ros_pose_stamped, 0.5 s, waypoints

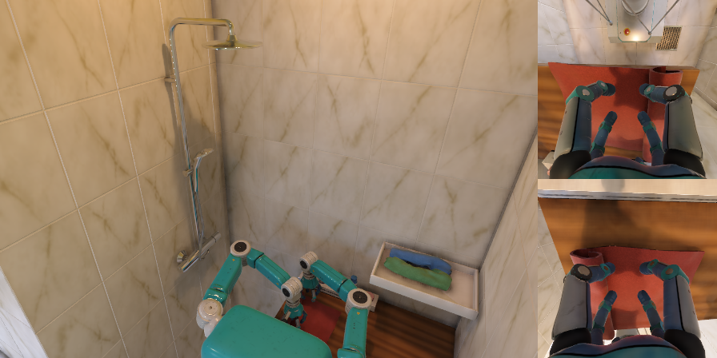R 489 16 65, 0 -9 -100, -70 -71 6, 48, tips 0 -31 123, 31 0 123, 0 31 123, -31 0 123. L 309 15 66, 1 -10 -100, -70 71 -8, 48, tips 0 31 123, 30 0 123, 0 -31 123, -31 0 123. Base. Camera -615 -357 1357, 77 42 -49, 47 -88 0
right_pose: {position: {x: 0.4893, y: 0.0160, z: 0.0653}, orientation: {x: 0.924, y: -0.380, z: 0.018, w: 0.040}}
right_gripper: {position: 0.0483}
right_thumb: {thumb_x: 0.0000, thumb_y: -0.0310, thumb_z: 0.1233}
right_index: {index_x: 0.0309, index_y: 0.0000, index_z: 0.1231}
right_middle: {middle_x: 0.0000, middle_y: 0.0307, middle_z: 0.1231}
right_ring: {ring_x: -0.0311, ring_y: 0.0000, ring_z: 0.1229}
left_pose: {position: {x: 0.3091, y: 0.0154, z: 0.0657}, orientation: {x: 0.380, y: -0.924, z: 0.047, w: 0.015}}
left_gripper: {position: 0.0480}
left_thumb: {thumb_x: 0.0000, thumb_y: 0.0306, thumb_z: 0.1227}
left_index: {index_x: 0.0302, index_y: 0.0000, index_z: 0.1229}
left_middle: {middle_x: 0.0000, middle_y: -0.0308, middle_z: 0.1231}
left_ring: {ring_x: -0.0305, ring_y: 0.0000, ring_z: 0.1229}
base: {forward: 0.0000, left: 0.0000, turn_left: 0.000}

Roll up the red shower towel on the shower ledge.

right_pose: {position: {x: 0.4889, y: 0.0250, z: 0.0614}, orientation: {x: 0.923, y: -0.379, z: 0.029, w: 0.065}}
right_gripper: {position: 0.0485}
right_thumb: {thumb_x: 0.0000, thumb_y: -0.0311, thumb_z: 0.1234}
right_index: {index_x: 0.0315, index_y: 0.0000, index_z: 0.1232}
right_middle: {middle_x: 0.0000, middle_y: 0.0312, middle_z: 0.1232}
right_ring: {ring_x: -0.0315, ring_y: 0.0000, ring_z: 0.1230}
left_pose: {position: {x: 0.3091, y: 0.0240, z: 0.0623}, orientation: {x: 0.379, y: -0.922, z: 0.074, w: 0.030}}
left_gripper: {position: 0.0489}
left_thumb: {thumb_x: 0.0000, thumb_y: 0.0310, thumb_z: 0.1228}
left_index: {index_x: 0.0309, index_y: 0.0000, index_z: 0.1230}
left_middle: {middle_x: 0.0000, middle_y: -0.0314, middle_z: 0.1233}
left_ring: {ring_x: -0.0311, ring_y: 0.0000, ring_z: 0.1231}
